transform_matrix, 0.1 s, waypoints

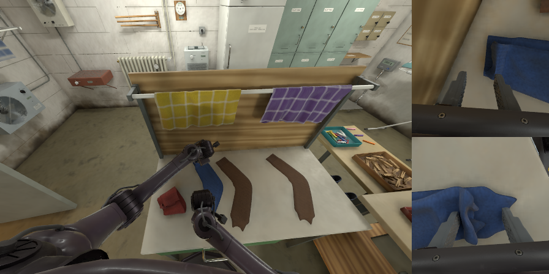R 319 53 818, 1 0 -100, -96 29 -1, 62. L 607 132 873, 39 29 -87, -67 -56 -49, 40. Base. Head 9 45. Camera 136 13 1524, 70 11 -71, 15 -99 0
right matrix: -0.292 -0.956 0.010 0.319 -0.956 0.292 -0.004 0.053 0.001 -0.011 -1.000 0.818; gripper: 0.062
left matrix: 0.626 -0.674 0.392 0.607 -0.779 -0.557 0.287 0.132 0.025 -0.485 -0.874 0.873; gripper: 0.040
base: 0.000 0.000 0.000
head: 0.149 0.779

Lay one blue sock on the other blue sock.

right matrix: -0.290 -0.957 0.002 0.319 -0.957 0.290 -0.002 0.052 0.001 -0.003 -1.000 0.818
left matrix: 0.632 -0.670 0.390 0.593 -0.775 -0.548 0.315 0.152 0.002 -0.501 -0.865 0.879
head: 0.152 0.773
